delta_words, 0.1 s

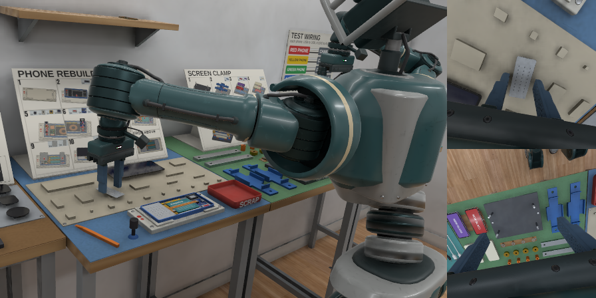R 343 189 1204, 0 100 0, -74 0 -67, 110. L -236 434 943, 0 100 0, -53 0 -85, 39. Base. Camera 460, 4 31 95, 99 -11 0

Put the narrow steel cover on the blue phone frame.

R right 0 L down 2 tipaway 0 B500500500
